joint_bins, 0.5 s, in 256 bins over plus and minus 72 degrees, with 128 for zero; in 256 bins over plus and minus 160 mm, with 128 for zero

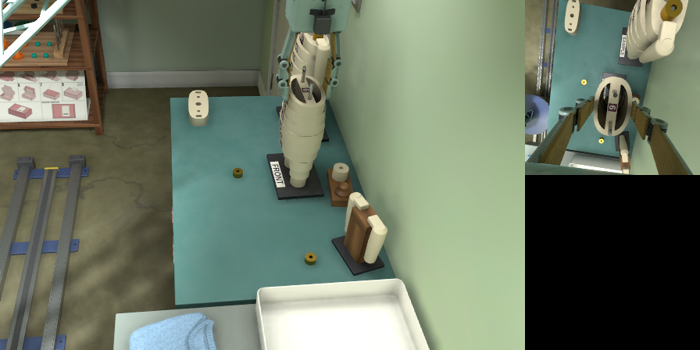R joints 8 52 59 0 69 -61, 1014 -138 277, 0 0 -100, 80 -61 0, 85. Torso joints 152. Base. Camera 86 -809 1010, 57 48 -66, 68 -73 7

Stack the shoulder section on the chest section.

128 127 127 128 130 128 139 128 128 128 128
